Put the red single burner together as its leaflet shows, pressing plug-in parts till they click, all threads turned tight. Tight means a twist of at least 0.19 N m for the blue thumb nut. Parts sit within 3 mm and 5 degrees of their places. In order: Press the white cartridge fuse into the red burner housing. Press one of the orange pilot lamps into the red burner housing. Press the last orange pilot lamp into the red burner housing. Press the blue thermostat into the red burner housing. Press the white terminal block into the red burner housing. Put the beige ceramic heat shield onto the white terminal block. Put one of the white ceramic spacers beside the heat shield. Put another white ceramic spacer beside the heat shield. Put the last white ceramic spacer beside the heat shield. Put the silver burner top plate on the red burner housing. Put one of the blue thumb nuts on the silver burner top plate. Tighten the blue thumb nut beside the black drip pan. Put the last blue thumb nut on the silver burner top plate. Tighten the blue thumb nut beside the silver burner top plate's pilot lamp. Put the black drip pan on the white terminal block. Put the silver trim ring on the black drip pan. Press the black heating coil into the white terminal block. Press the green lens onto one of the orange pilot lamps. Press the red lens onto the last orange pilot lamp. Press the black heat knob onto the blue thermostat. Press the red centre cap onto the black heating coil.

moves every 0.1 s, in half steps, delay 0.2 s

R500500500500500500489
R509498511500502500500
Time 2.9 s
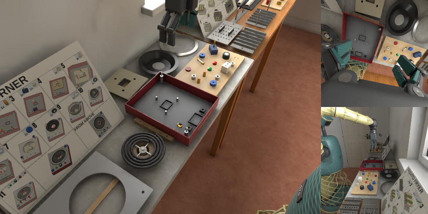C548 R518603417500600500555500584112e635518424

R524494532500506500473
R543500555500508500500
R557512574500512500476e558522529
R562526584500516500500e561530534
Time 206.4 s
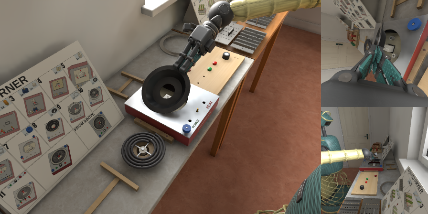C548 R524633412441550437534587536003e676587462

R508534507
R506534508
R505536506
R504536505e500516503
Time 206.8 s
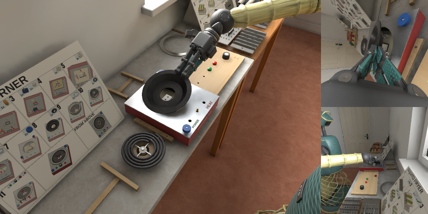C548 R525639414440549437534587536004e678590462

R504532502
R502524503
R501516502502500499500
R500510500
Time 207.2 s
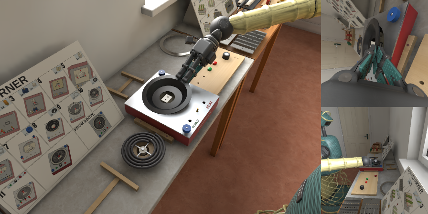C548 R527647415440549437534587536005e679594463

hold
hold
hold
R499496498502500499510
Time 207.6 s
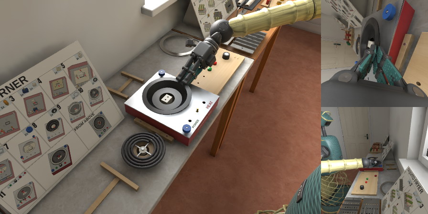C548 R527649416440549437534587536005e679595463

R498492497
hold
R499496498
R504498505
R510498510
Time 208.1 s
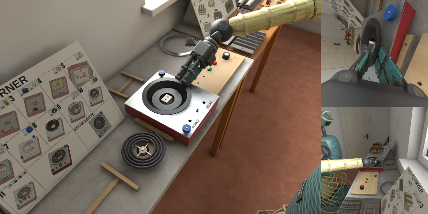C548 R527648415440550437534587536016e678594463

R511500511
R511500511
R511500511
R510500510
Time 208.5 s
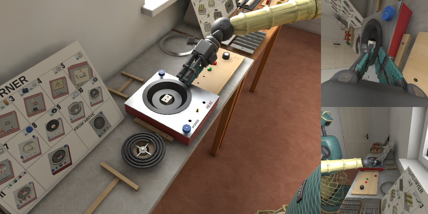C548 R528648417440550437534587536016e680595463

R506500505
hold
hold
R497486515504498495500
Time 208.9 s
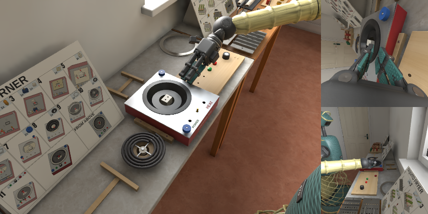C548 R530648419440550437534587536016e683596462

R492474536508496491504
R485476557516492485500
R484490568523488480507
R482496569525486480500
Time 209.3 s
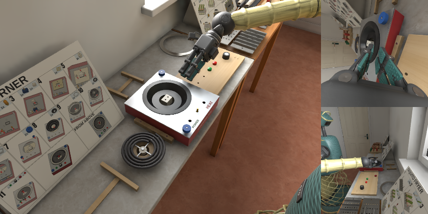C548 R530646423443553438537585539016e681593462

R484498568527486479500
R484498565527486479500
R485500562528486481505e435454494
R485502559530486480500e437456493
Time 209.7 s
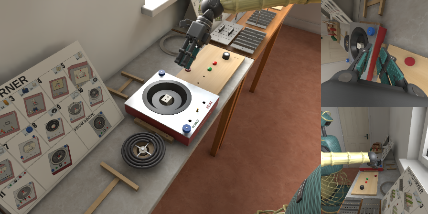C548 R527644438457570444543571556023e670583462

R486502561531486481500
R485500559531486481500
R487500558529486482505
R486500561531486484500
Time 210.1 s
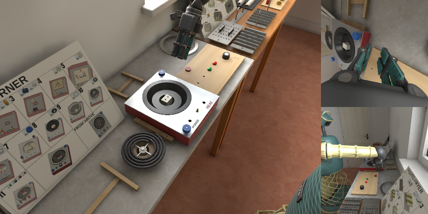C548 R524645453475587458544549575028e654571460

R486504564532486486500
R484508565533486484500
R484514565533486484500e443478485
R483524563531486488500
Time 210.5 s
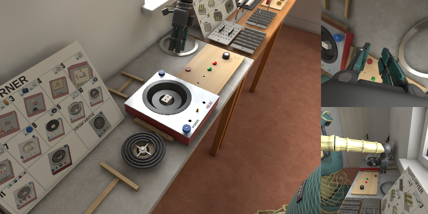C548 R521645465487595473541530586033e644565458

R485534559530488490500
R492534542522492493500
R495530519515494496500
R499522508
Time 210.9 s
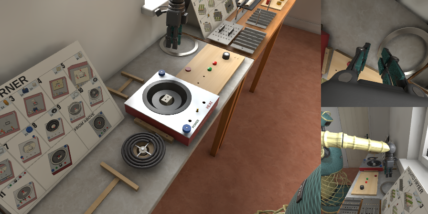C548 R518650479498600494534507594033e633562455

R498514501
R499506498
hold
hold
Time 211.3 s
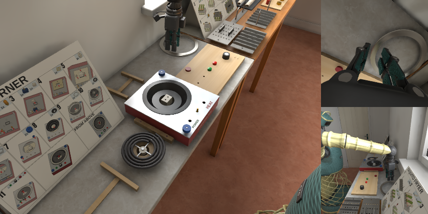C548 R517655482500600500532500595033e630562455

hold
hold
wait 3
R507512500
R514526499
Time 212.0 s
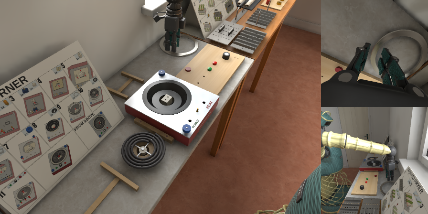C548 R517655481500600500532500595033e630562455

R514530499e509514508
R507526500e505514506
R503520498e501510504
R500512497e498504501
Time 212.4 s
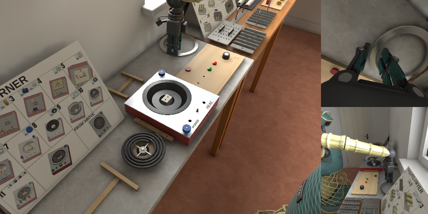C548 R520661482500600500532500595033e631565456

R499506498e498504501
R500504500
hold
hold
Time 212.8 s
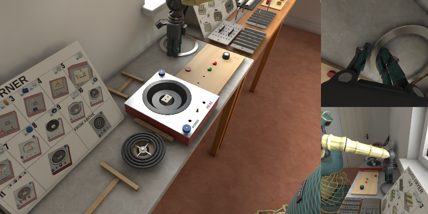C548 R520663481500600500532500595033e631566457

R500498497500500500477
hold
hold
hold
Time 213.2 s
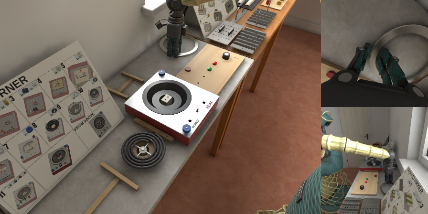C548 R520663481500600500532500595028e631566457

hold
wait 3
R498472497
R498442491
R495418471e512464486
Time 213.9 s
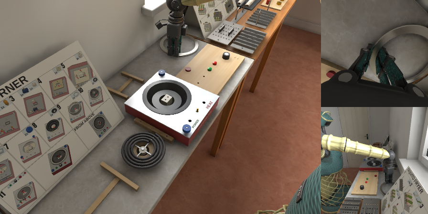C548 R520663481500600500532500595019e631566457

R493414448e511460484
R487430424e503460480
R485452405e494462479
R484476397e488468481
